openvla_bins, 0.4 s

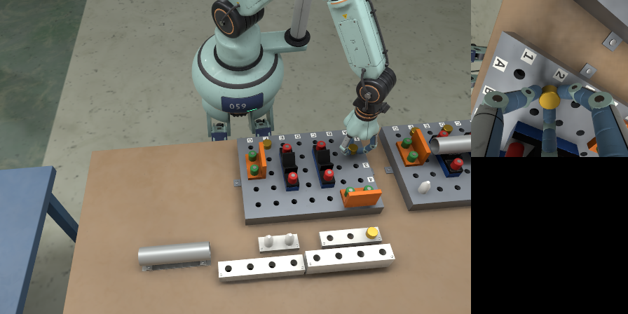R 348 -27 1116, 3 59 81, 11 80 -59, 23, tips 0 -20 146, 17 10 146, -16 9 146. Base. Camera 961, -3 -59 -81

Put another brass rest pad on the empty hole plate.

128 132 133 128 128 128 14 128 128 128 128 128 128 128 128 128 128 128 128
